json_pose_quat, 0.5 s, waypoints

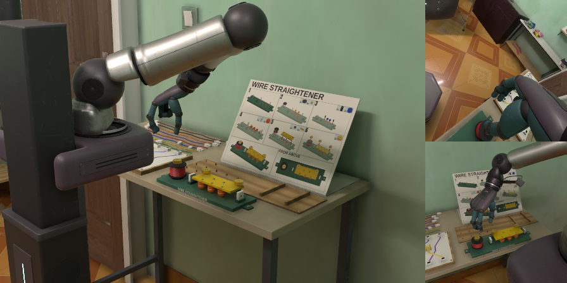R 373 144 178, 0 0 -100, -46 89 0, 47, tips 15 16 125, 24 77 126, 6 78 125, -10 40 66, -22 39 59. Base. Camera -634 -1068 632, 67 68 -30, 71 -70 0
{"arm": {"position": [0.373, 0.144, 0.178], "rotation": [0.000, -0.238, 0.971, 0.001], "gripper": 0.047, "thumb": [0.015, 0.016, 0.125], "index": [0.024, 0.077, 0.126], "middle": [0.006, 0.078, 0.125], "ring": [-0.010, 0.040, 0.066], "little": [-0.022, 0.039, 0.059]}, "base": [0.000, 0.000, 0.000]}

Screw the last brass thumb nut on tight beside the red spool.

{"done": true}
